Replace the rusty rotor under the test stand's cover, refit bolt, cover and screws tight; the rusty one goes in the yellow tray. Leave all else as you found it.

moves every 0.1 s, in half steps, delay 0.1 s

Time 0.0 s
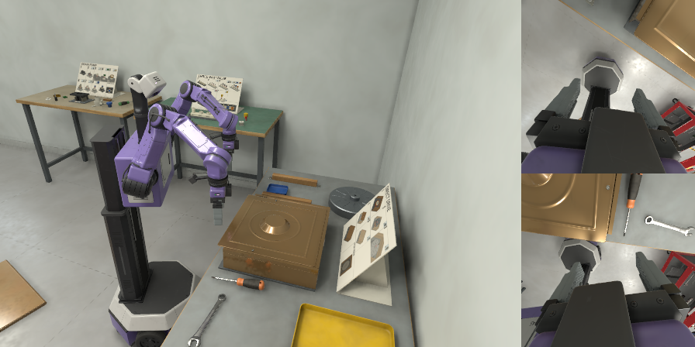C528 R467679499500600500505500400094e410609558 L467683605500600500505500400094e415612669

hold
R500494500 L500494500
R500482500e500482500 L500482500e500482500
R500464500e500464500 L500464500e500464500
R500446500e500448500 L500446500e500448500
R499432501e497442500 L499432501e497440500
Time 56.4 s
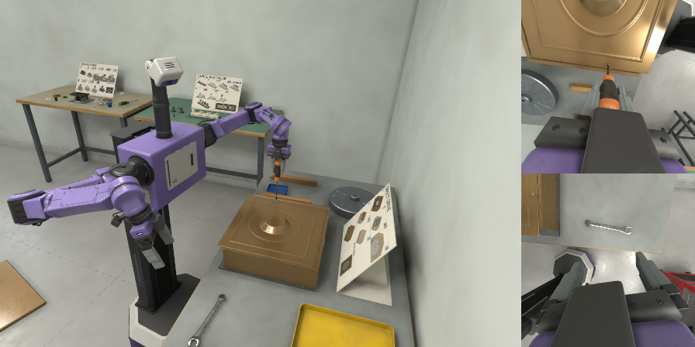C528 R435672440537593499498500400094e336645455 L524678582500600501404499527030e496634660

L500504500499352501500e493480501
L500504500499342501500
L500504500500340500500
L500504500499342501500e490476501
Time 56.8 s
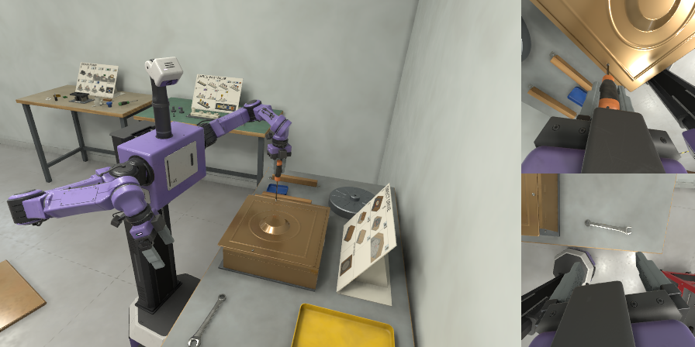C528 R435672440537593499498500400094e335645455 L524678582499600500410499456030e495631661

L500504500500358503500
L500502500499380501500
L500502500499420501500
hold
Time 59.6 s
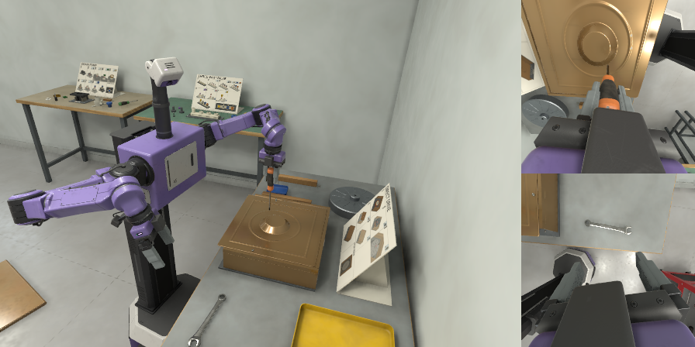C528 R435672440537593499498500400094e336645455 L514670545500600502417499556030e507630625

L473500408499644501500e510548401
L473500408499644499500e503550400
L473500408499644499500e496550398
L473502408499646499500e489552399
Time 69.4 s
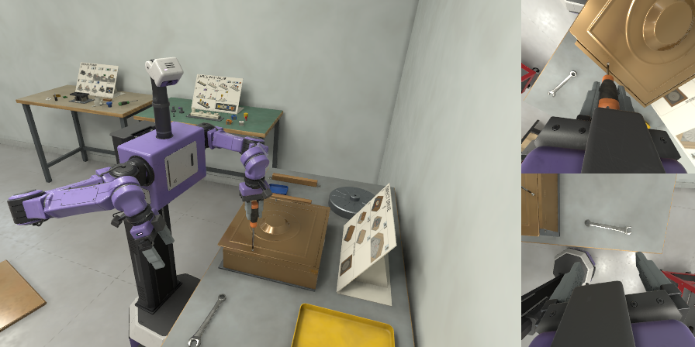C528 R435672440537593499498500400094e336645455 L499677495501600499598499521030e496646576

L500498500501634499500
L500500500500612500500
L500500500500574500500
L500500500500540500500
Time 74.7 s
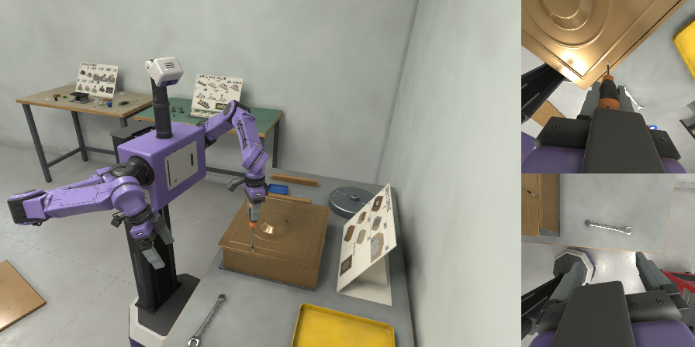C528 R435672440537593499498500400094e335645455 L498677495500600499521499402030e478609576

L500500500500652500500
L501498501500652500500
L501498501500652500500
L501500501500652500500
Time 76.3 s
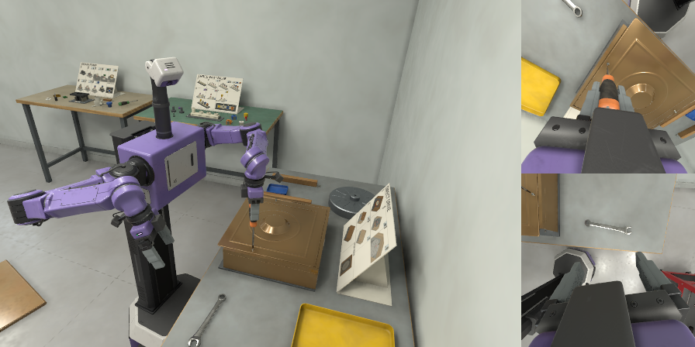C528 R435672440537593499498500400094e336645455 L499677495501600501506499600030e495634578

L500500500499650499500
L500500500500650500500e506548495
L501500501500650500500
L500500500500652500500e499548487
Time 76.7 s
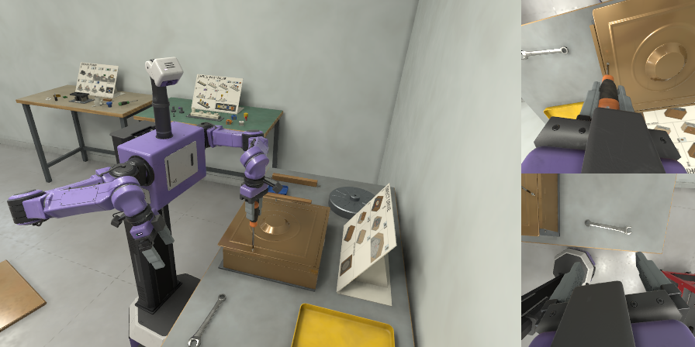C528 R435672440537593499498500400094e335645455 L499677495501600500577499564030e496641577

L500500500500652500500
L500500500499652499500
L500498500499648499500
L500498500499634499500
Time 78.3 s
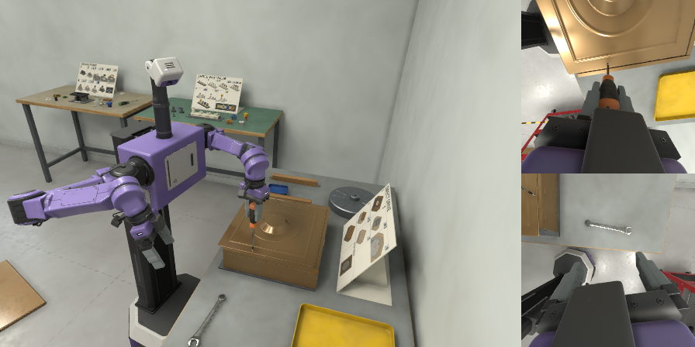C528 R435672440537593499498500400094e336645455 L498678495500600499580499440030e495652574

L500506500500442500500
L500504500500404500500e507476510
L500504500500376500500
L500504500501358501500e505460509
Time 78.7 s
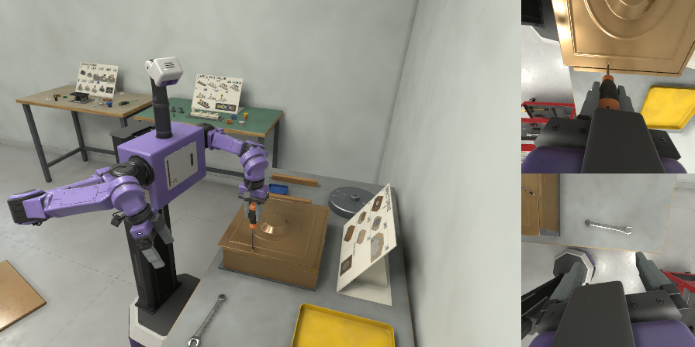C528 R435672440537593499498500400094e336645455 L498679495501600499595498469030e495651575

L501504501499348501500
L501504501500346500500e502458509
L501504501500344500500
L501504499501344501500e494456503
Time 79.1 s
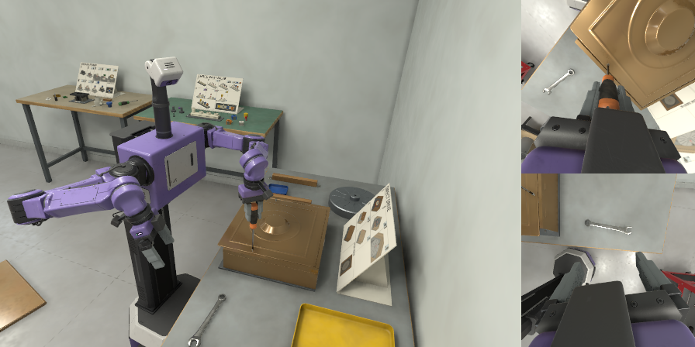C528 R435672440537593499498500400094e336645455 L498679495502600499588499547030e496644577

L501504499501344501500
L500504500501344501500e491456505
L501504501500344500500
L500504503500344500500e490458504
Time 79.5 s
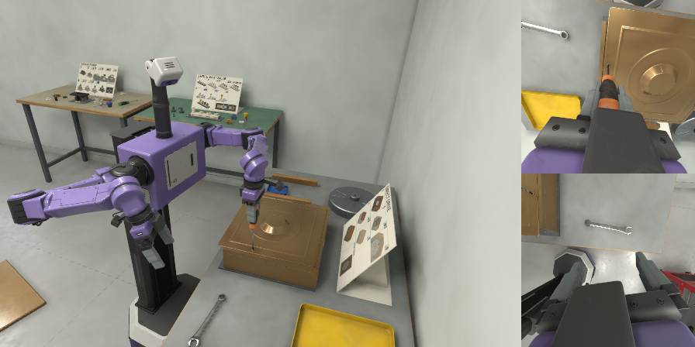C528 R435672440537593499498500400094e335645455 L498679495501600500524499597030e495637578

L501504501501344501500
L500504500501344501500e484458501
L500504500501344501500
L499504501501344501500e482460498
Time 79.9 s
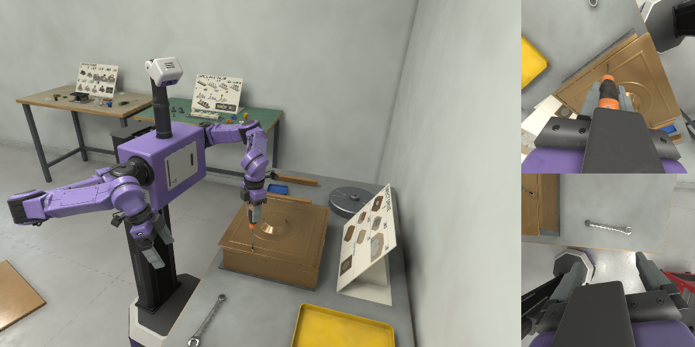C528 R435672440537593499498500400094e336645455 L498678495500600501444500583030e494630578

L499504501501344501500
L499504501501344501500e479462498
L499504501501344501500
L499504501501344501500
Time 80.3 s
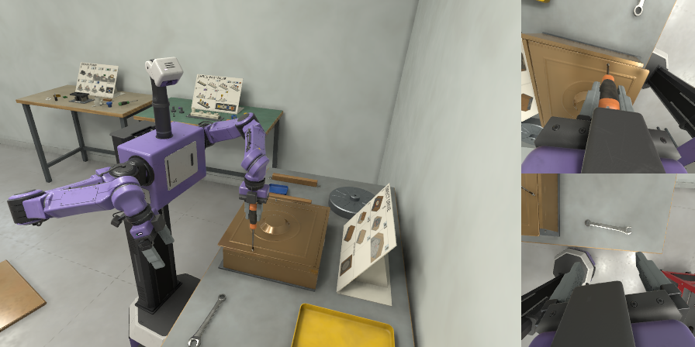C528 R435672440537593499498500400094e336645455 L498678495500600500401500513030e491623579

L497504500501344501500e473466495
L499504499501344501500
L499504499501346501500
L500504500500346503500
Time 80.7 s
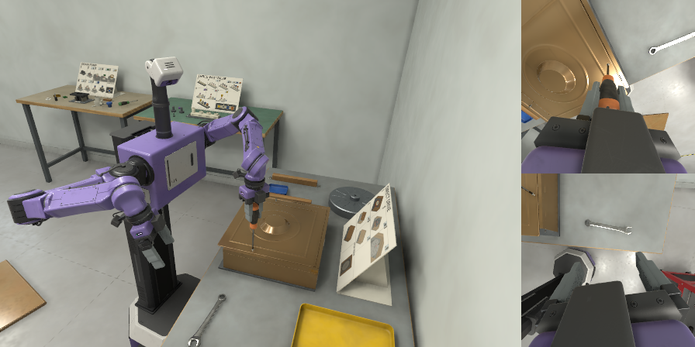C528 R435672440537593499498500400094e335645455 L498678495500600500424500435030e487617578

L499504501500344503500e466468493
L499504501499344501500
L497504500501344501500
L499504499501344501500e457476485
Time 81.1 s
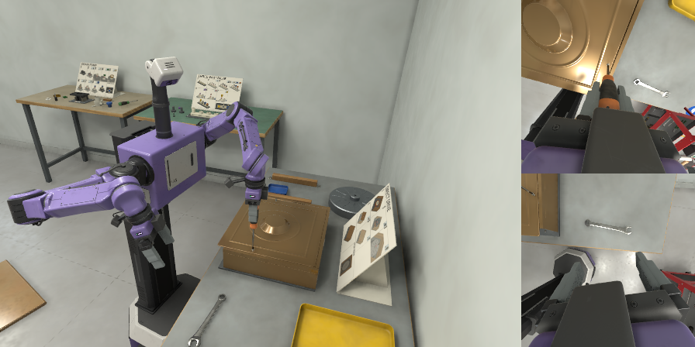C528 R435672440537593499498500400094e335645455 L498678495500600499498499400030e481611577

L499504499501348501500
L499504499500364500500e476490492
L499502501500386500500
L500496500499424501500
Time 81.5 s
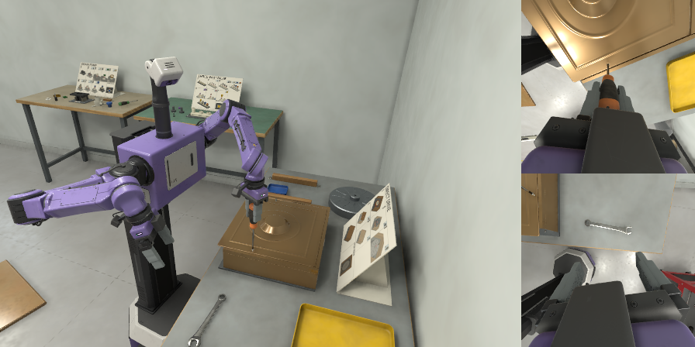C528 R435672440537593499498500400094e335645455 L498678495501600499570499428030e475608575

L500488500499462501500
L500486500500510500500
L497486500500550500500
L499492501500592500500e529514511
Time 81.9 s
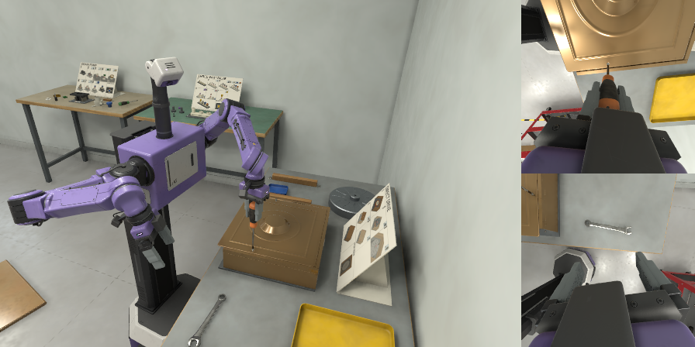C528 R435672439537593499498500400094e336645455 L498677495500600499582499442030e473607575

L499496501500620500500e539520513
L501498501500640500500
L501500501500646500500
L501500501500650500500e541532509
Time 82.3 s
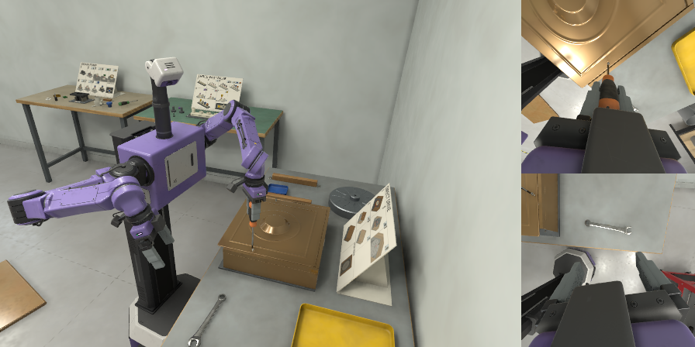C528 R435672440537593499498500400094e336645455 L498676495500600499521499402030e480610577

L500500500500650500500
L500498500500652500500
L501498501500652500500
L500498500500652500500
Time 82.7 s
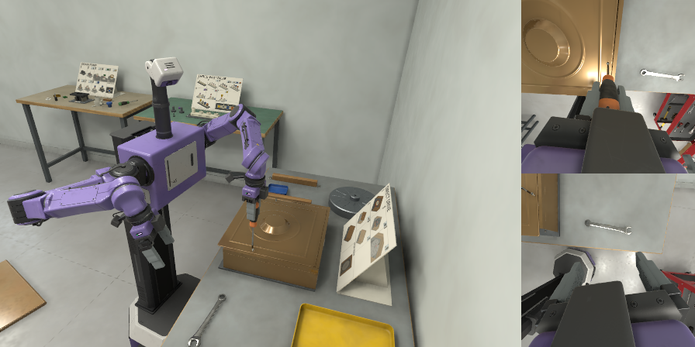C528 R435672440537593499498500400094e336645455 L498676495499600500452499413030e484614578

L500500500501652499500e527536503
L500500500501652499500
L501500501500652500500
L501500501500650500500e523540501
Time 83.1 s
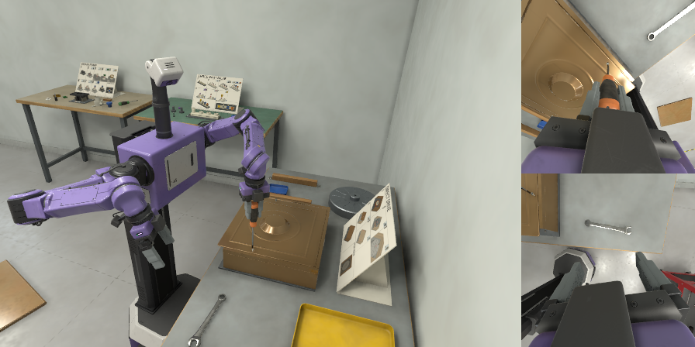C528 R435672440537593499498500400094e335645455 L498676495499600501403499477030e488619578

L501500501500650500500
L501500501500652500500e521546500
L501498501500652500500
L500498500500652500500
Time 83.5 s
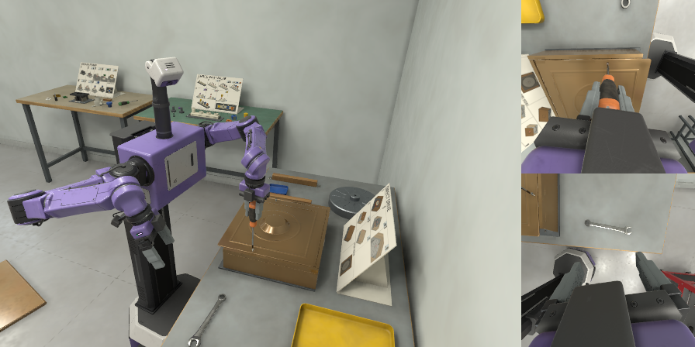C528 R435672440537593499498500400094e336645455 L498676495500600501417499556030e492625578

L500498500499652499500e516542499
L500500500499652499500
L501500501499652499500e514548495
L501500501500650500500
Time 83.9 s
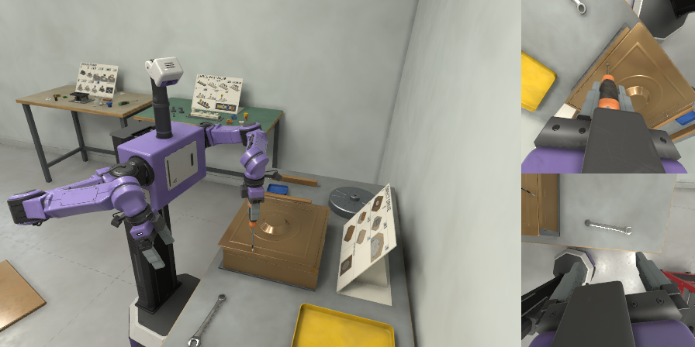C528 R435672440537593499498500400094e335645455 L498676495501600501485499599030e494632578

L501500501501650499500e507548493
L500500500501650499500
L500500500500652500500e503550494
L500500500500652500500
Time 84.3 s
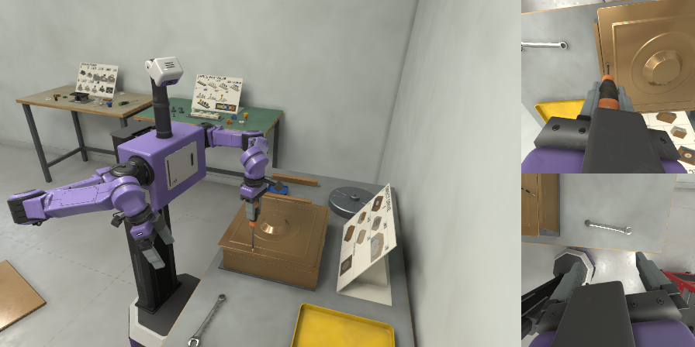C528 R435672440537593499498500400094e335645455 L498676495501600501562499578030e495639577

L500500500500652500500
L500500500500652500500
L500500500500648500500
L500498500500634500500
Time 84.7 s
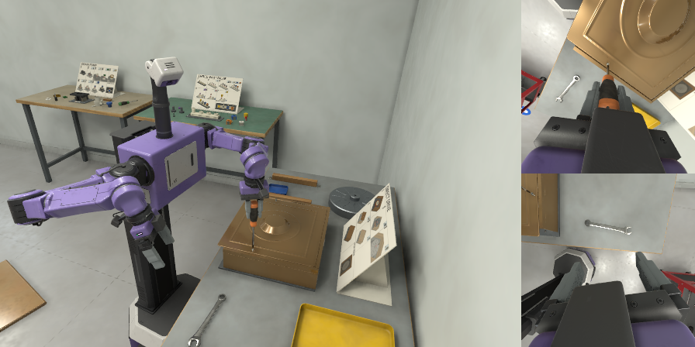C528 R435672440537593499498500400094e335645455 L498676495501600499600499497030e495647575

L500498500500610500500
L500500500500574500500
hold
hold
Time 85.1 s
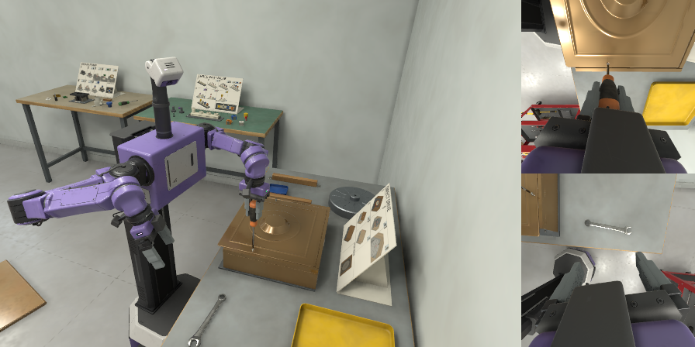C528 R435672440537593499498500400094e335645455 L498676495501600499588499452030e495650575

hold
L499498501500502500500
hold
hold
L500504500
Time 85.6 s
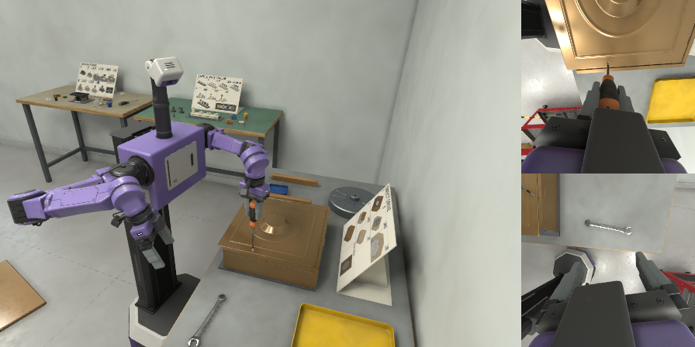C528 R435672440537593499498500400094e336645455 L498676495501600499586499448030e495650574

L500510500
L500516500
L500516500500496500500
L500512500500472500500
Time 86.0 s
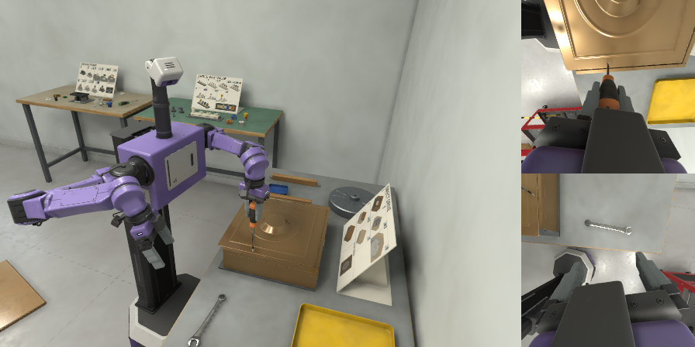C528 R435672440537593499498500400094e335645455 L498678495501600499586499449030e495651574

L501506501500444500500
L501504501499406501500
L501504501499378501500e509468513
L501504499500360503500
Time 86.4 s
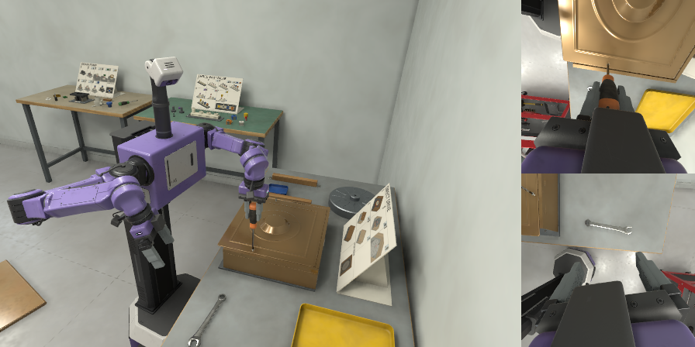C528 R435672440537593499498500400094e335645455 L498678495501600498598499478030e496649576

L500504500501354501500
L500504500500350500500e501458510
L500504500500348500500
L500504500500348500500
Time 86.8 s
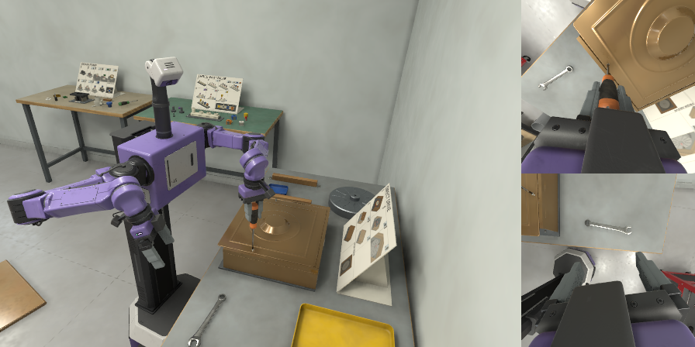C528 R435672440537593499498500400094e336645455 L498678495502600499584499554030e496642577

L501504499501348501500e491458505
L501504501501348501500
L501504501501348501500
L500504500500348500500e487458501
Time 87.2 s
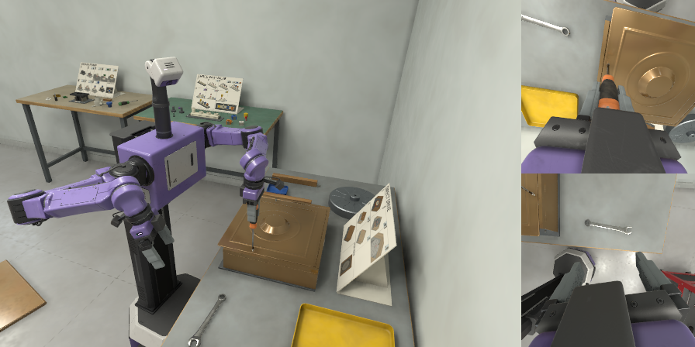C528 R435672440537593499498500400094e335645455 L498678495501600500518500598030e495635578

L500504500501348501500
L500504500501348501500
L500504500501348501500e482462501
L499504501501348501500
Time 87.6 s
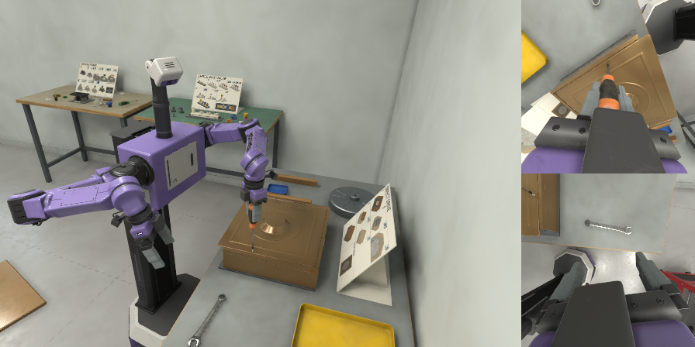C528 R435672440537593499498500400094e335645455 L498678495500600501440500580030e493628578

L499504501501348501500
L499504501501348501500e477462499
L499504501501348501500
L499504501501348501500e475466496
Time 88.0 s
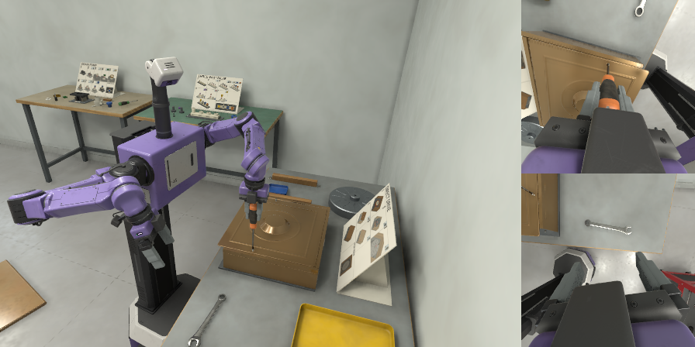C528 R435672440537593499498500400094e336645455 L498678495500600500401500511030e490622578

L500504500501348501500
L500504500501348501500e471468494
L497504500501348501500
L497504500501348501500
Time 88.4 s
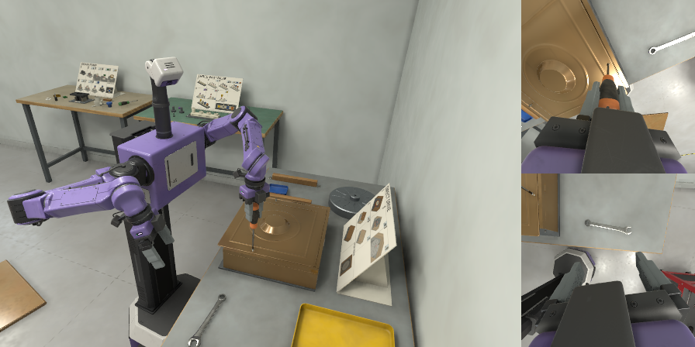C528 R435672440537593499498500400094e336645455 L498678495499600500425499434030e486616578

L497504500501348501500e465470491
L497504500500348503500
L497504500499348501500
L499504501499348501500e461476490
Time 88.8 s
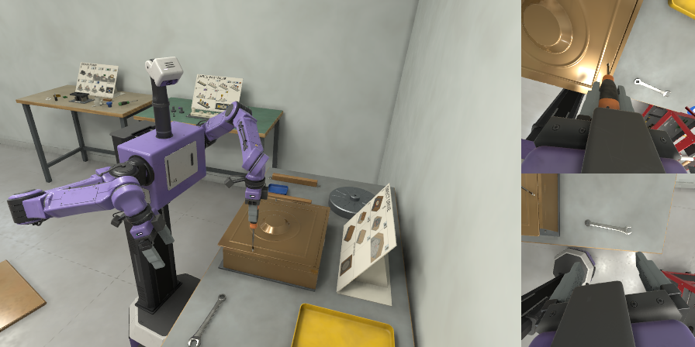C528 R435672440537593499498500400094e335645455 L498678495500600499507499400030e479609576

L499504499499352501500e469484490
L499504499500366503500e479492492
L499502499501388501500e489496494
L499496499499426501500
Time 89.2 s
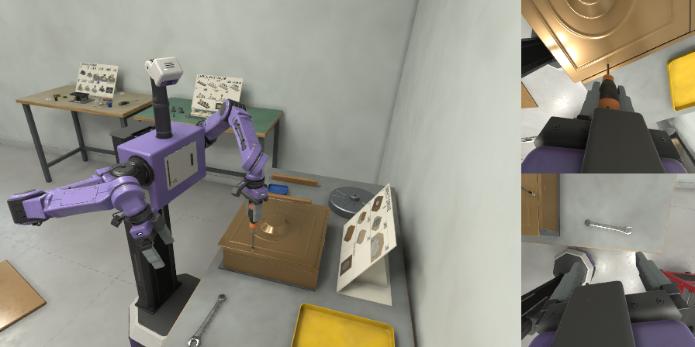C528 R435672440537593499498500400094e336645455 L498678495500600499568499426030e475608575

L500488500499464501500e507500505
L500486500500512500500e515506508
L500486500500554500500e524512511
L499492501500596500500e532516511
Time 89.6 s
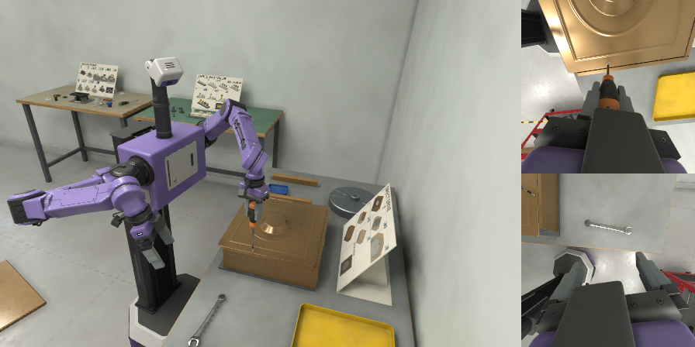C528 R435672439537593499498500400094e335645455 L498677495500600499579499439030e475607575

L499496501500628500500e538522512
L501498501500646500500
L500498500500656500500
L501498501500658500500e539536507
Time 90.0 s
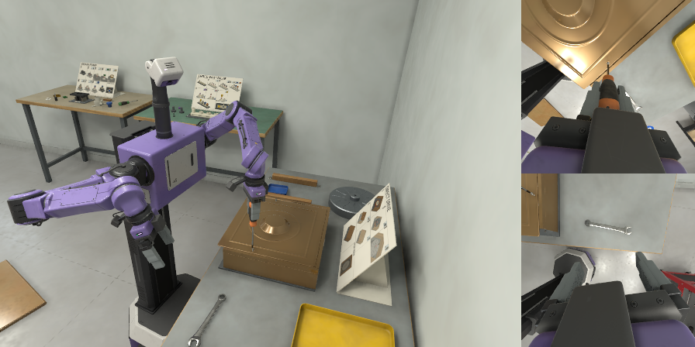C528 R435672440537593499498500400094e335645455 L498676495499600499513499401030e482611577

L500498500500660500500
L501498501500660500500
L501498501501660499500
L501498501501660499500
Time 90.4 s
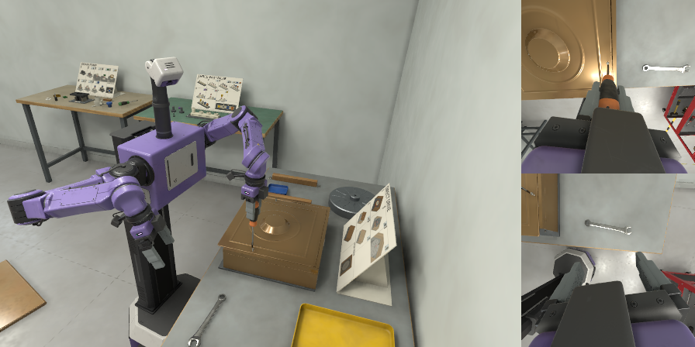C528 R435672440537593499498500400094e335645455 L498676495499600500441499419030e486616578

L500498500501660499500e523538501
L500500500500660500500
L501500501500656500500e525544501
L501500501500640500500
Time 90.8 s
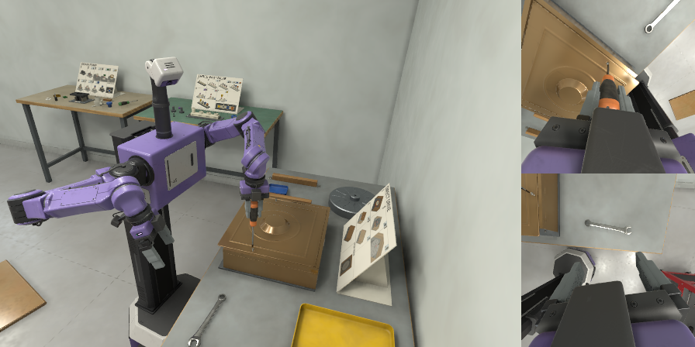C528 R435672439537593499498500400094e335645455 L498676495499600501400499504030e490623578

L501500501500616500500
L499500501500578500500
hold
L500498500500518500500
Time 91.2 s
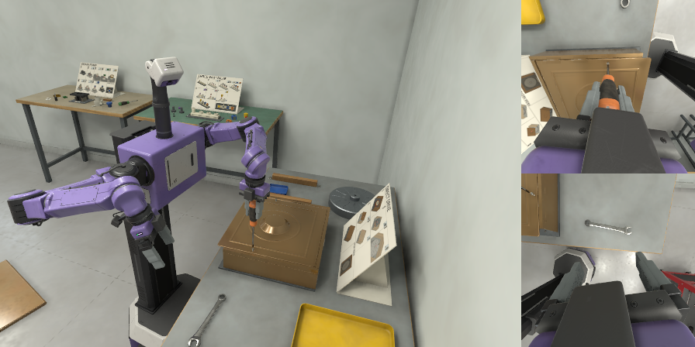C528 R435672440537593499498500400094e335645455 L498676495500600501415499552030e492626578

L500498500
hold
hold
L500506500499500499500
L500512500
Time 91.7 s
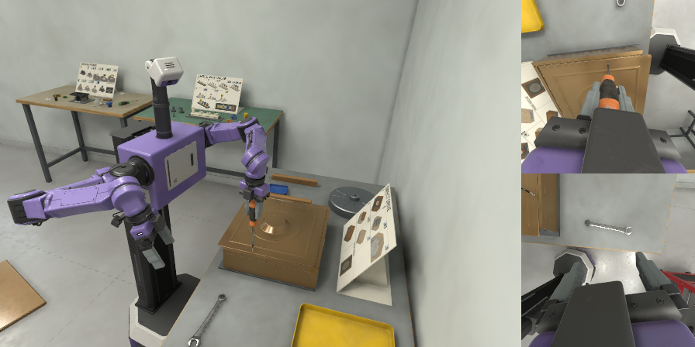C528 R435672440537593499498500400094e335645455 L498676495500600501416499555030e492627578

L500516500
L500516500500496500500
L500512500500474500500e501504499
L500506500500448500500e497496500
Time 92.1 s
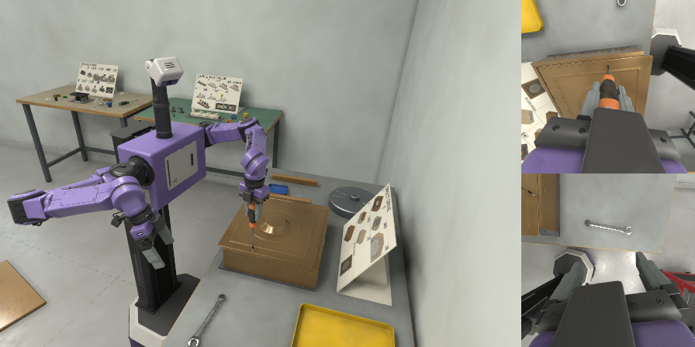C528 R435672440537593499498500400094e335645455 L498678495500600501416500554030e493627578

L500504500500414500500
L500504500500388500500
L500504500500372500500e484468501
L500504500500364500500
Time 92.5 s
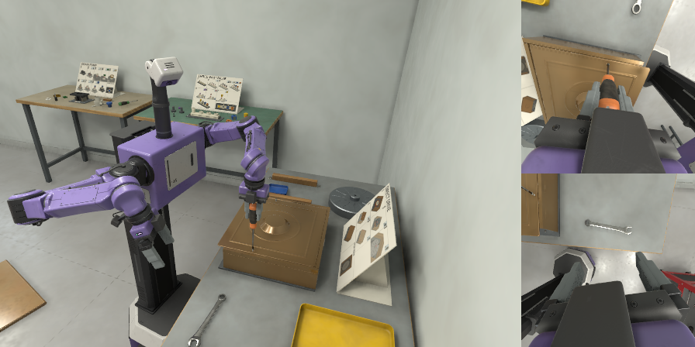C528 R435672440537593499498500400094e336645455 L498678495500600501402500520030e491625578

L500504500499362501500
L500504500499360501500e477466499
L500504500499360501500
L500504500500362503500
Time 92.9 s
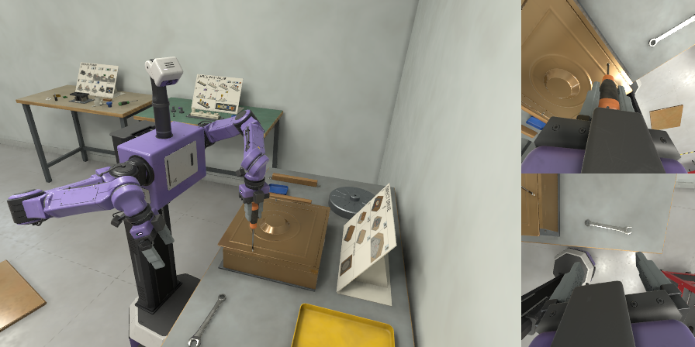C528 R435672440537593499498500400094e335645455 L498678495500600500414500449030e488619578

L501504499500376503500e478474496
L499504499501396501500
L499504499500430500500
hold
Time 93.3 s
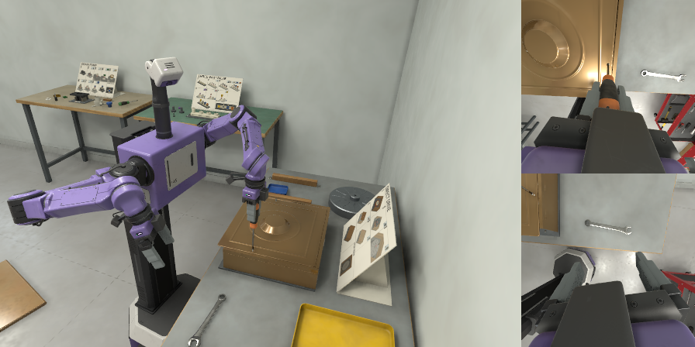C528 R435672440537593499498500400094e336645455 L498678495499600499466499406030e485615578

hold
L500504500
hold
hold
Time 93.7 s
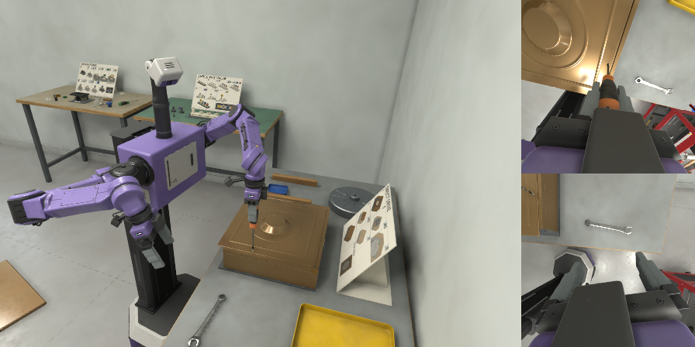C528 R435672440537593499498500400094e336645455 L498678495500600499482499402030e483613577

R509498510500496497461 L500494500
R522494524499490496500 L500484500
R543488547500478492500 L500470500
R564482569500468489500 L501458501499500501500
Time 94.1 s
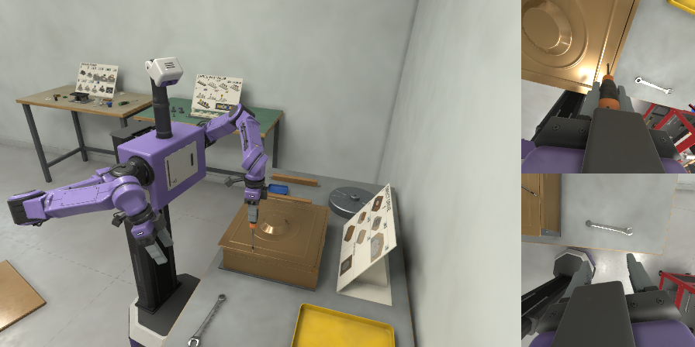C528 R436672441538592500499500400054e336645455 L498677495500600499483499402030e483613577

R585476593502456485500 L501458507491504502500
R601472611504448483500 L504460516481506506500e526476555
R609468622507444480500 L507462537466512510500e553468606
R613466629508442479500 L511462563450518513500e575474659
